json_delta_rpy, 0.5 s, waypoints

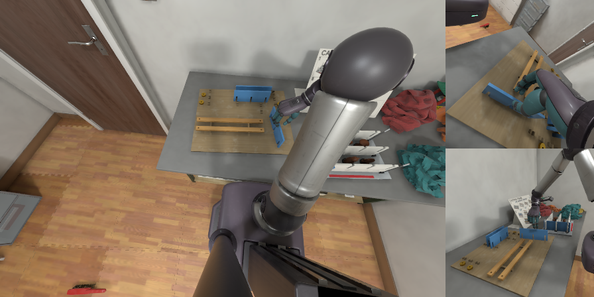R 445 -47 111, 0 0 -100, -22 98 0, 20, tips 15 29 124, 23 64 125, 7 65 125, -10 40 67, -21 39 60. Base. Camera 4 162 671, 44 6 -90, 14 -99 0

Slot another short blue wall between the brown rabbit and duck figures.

{"arm": {"position": {"x": 0.1, "y": -0.3, "z": -33.7}, "rotation": {"roll": -0.4, "pitch": -0.6, "yaw": 0.0}, "thumb": {"thumb_x": 0.1, "thumb_y": 0.0, "thumb_z": 0.0}, "index": {"index_x": 0.0, "index_y": -0.8, "index_z": 0.3}, "middle": {"middle_x": -0.1, "middle_y": -0.2, "middle_z": 0.1}, "little": {"little_x": 0.2, "little_y": 0.0, "little_z": 0.2}}, "base": {"forward": 0.0, "left": -0.1, "turn_left": 0.0}}
